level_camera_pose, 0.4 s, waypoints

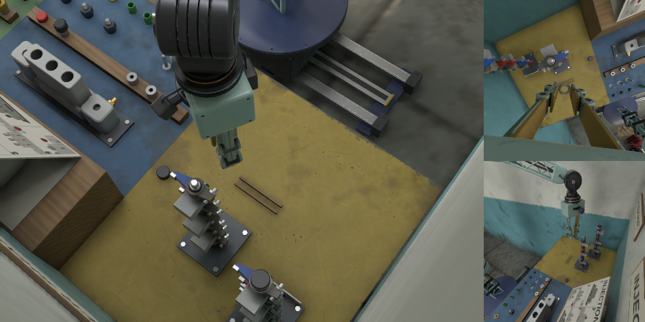R -80 895 420, 0 100 0, -37 0 93, 32. Camera 1223, -5 91 40, 100 6 0
R480724355500600500463500593032

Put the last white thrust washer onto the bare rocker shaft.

R471713342500600500463500593023
